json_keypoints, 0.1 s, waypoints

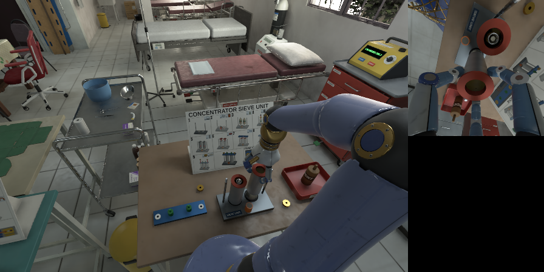R 375 -159 185, -1 0 -100, 99 -10 -1, 48, tips 0 -33 146, 28 16 146, -27 16 146. Base. Camera 21 132 761, 71 -16 -69, -23 -97 0
{"arm": {"points": [376.0, -159.4, 305.0, 341.4, -155.4, 185.2, 409.1, -162.3, 184.8], "thumb": [0.0, -33.0, 146.1], "index": [27.6, 15.9, 145.9], "middle": [-26.9, 15.9, 145.6]}, "base": [0.0, 0.0, 0.000]}

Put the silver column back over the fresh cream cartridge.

{"arm": {"points": [375.7, -158.2, 274.0, 348.8, -156.3, 154.0, 402.2, -161.7, 153.9], "thumb": [0.0, -23.2, 143.3], "index": [16.1, 9.0, 142.1], "middle": [-15.9, 8.9, 141.8]}, "base": [0.5, -0.1, 0.001]}
